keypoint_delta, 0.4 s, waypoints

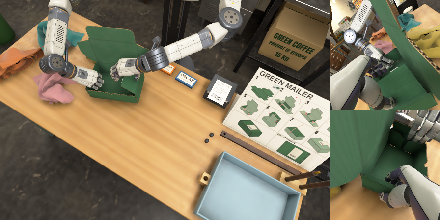R -272 859 559, 3 95 32, 98 3 -17, 4, tips 16 41 124, 24 59 124, 4 61 124, -12 62 120, -27 65 109. L -112 758 521, -14 99 7, 97 16 -18, 64, tips 14 -4 124, 21 -83 126, 4 -83 125, -13 -84 122, -27 -82 111. Base. Camera 884, 6 90 43, 100 -7 0

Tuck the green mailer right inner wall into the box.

R503500498504500501495500503t500525489i497482492m500496498r501499500l500500500 L498501502480496501519502494t501488501i501500500m500500499r500500500l499496498 B500500500
